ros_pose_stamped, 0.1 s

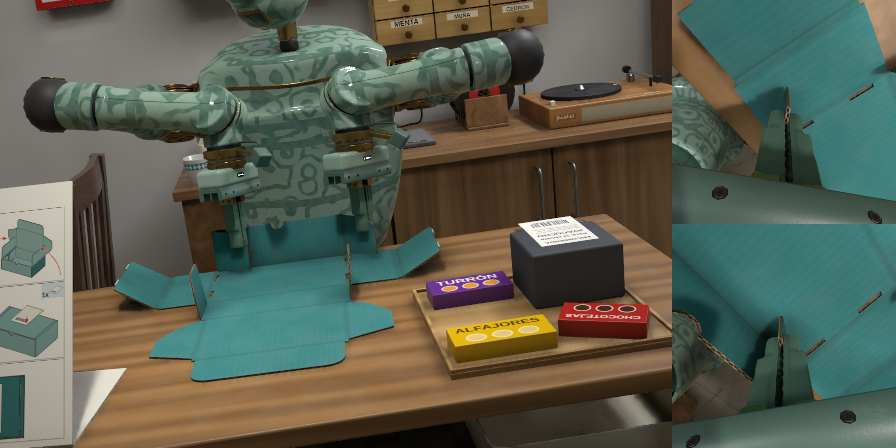R 467 -115 899, 14 1 -99, 87 -48 12, 2. L 476 94 901, 14 0 -99, 70 -71 10, 2. Base. Camera 1850 63 1300, -96 -1 -28, 3 99 -13
right_pose: {position: {x: 0.4673, y: -0.1153, z: 0.8989}, orientation: {x: 0.858, y: 0.509, z: 0.062, w: 0.032}}
right_gripper: {position: 0.0023}
left_pose: {position: {x: 0.4764, y: 0.0940, z: 0.9009}, orientation: {x: 0.922, y: 0.381, z: 0.067, w: 0.026}}
left_gripper: {position: 0.0022}
base: {forward: 0.0000, left: 0.0000, turn_left: 0.000}

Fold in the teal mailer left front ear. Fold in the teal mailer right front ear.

right_pose: {position: {x: 0.4637, y: -0.1156, z: 0.8973}, orientation: {x: 0.835, y: 0.547, z: 0.058, w: 0.033}}
right_gripper: {position: 0.0000}
left_pose: {position: {x: 0.4817, y: 0.0904, z: 0.9013}, orientation: {x: 0.953, y: 0.294, z: 0.069, w: 0.014}}
left_gripper: {position: 0.0000}
base: {forward: 0.0000, left: 0.0001, turn_left: 0.000}
